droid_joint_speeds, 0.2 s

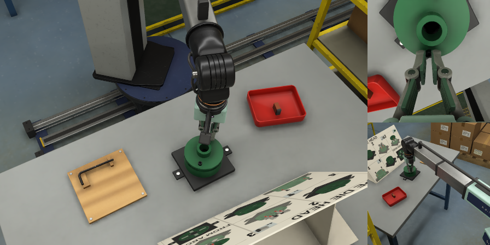R joints 66 92 191 191 0 -92 18, 390 -771 78, 0 0 -100, -99 -11 0, 8. Torso joints 650. Base. Camera 460 -1328 944, -13 55 -83, 97 24 1

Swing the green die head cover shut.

[-0.01, 0.00, 0.005, 0.005, 0.01, 0.00, 2.23, 1.00, 0.000, 0.000, 0.000, 0.00]
